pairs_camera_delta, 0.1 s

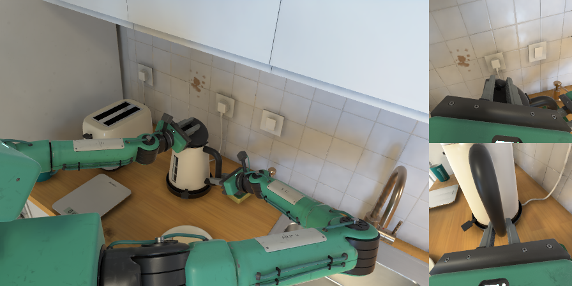R 6 127 1163, -69 -1 72, 66 -40 63, 23. L -72 -63 1096, 62 -39 68, 68 70 -22, 23. Camera 1777, 7 -81 -58

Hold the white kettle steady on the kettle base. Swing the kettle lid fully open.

R: position x=+0 y=+0 z=+0 rotation rx=-0.1 ry=+0.0 rz=-0.2 grip=-23 | L: position x=+10 y=-2 z=-9 rotation rx=+5.6 ry=-4.2 rz=+6.5 grip=-22
